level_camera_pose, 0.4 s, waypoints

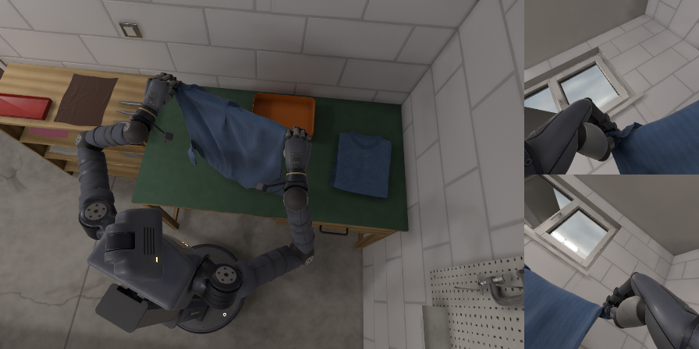R 93 885 487, 2 48 88, 2 -88 48, 0, tips 15 43 123, 22 50 126, 3 48 126, -12 47 122, -27 49 110. L -281 884 674, 39 48 79, -22 88 -43, 0, tips 16 -36 123, 21 -47 125, 4 -43 124, -13 -47 121, -28 -49 109. Base. Camera 2361, 0 93 36, 100 0 0
R523721372502548588502412548000t500500500i500500500m500500500r500500500l500500500 L430721419539548579478588457000t500500500i500500500m500500500r500500500l500500500 B500500500

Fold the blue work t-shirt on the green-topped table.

R521720370503547588501412547000t507540474i495472485m503487492l500501500 L427720417539547579479588458000t504463479i497523487m502508494 B407493589
